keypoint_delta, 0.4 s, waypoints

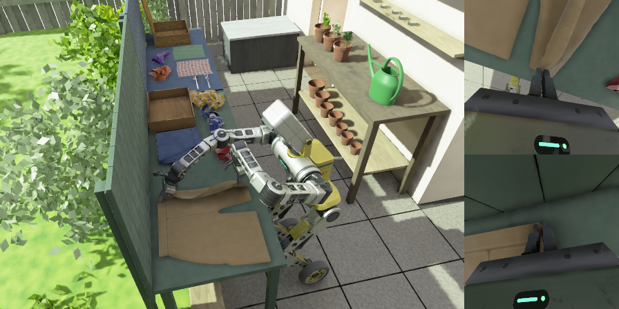R -403 1284 1126, -53 84 -12, -21 0 98, 8. L 5 1176 1132, 0 100 -1, -35 0 94, 4. Base. Camera 2112, -2 66 75, 100 3 0

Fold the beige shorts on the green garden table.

R508472480494496503496496495 L514487457504499496498499504 B500500500
